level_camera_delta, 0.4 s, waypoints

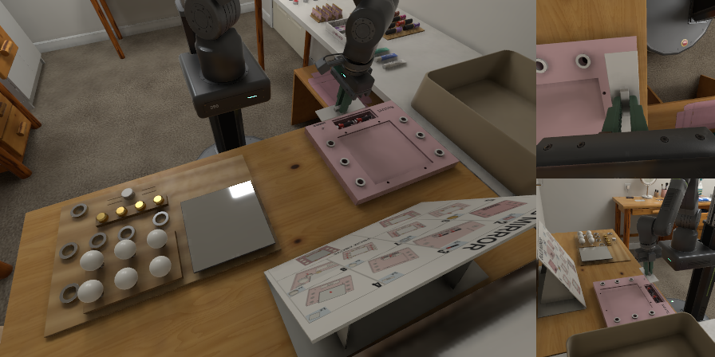R 191 451 574, -2 99 11, -37 -11 92, 11. Base. Camera 553, -2 81 59, 100 3 0

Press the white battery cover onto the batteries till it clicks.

R557531526501501500489 B500500500
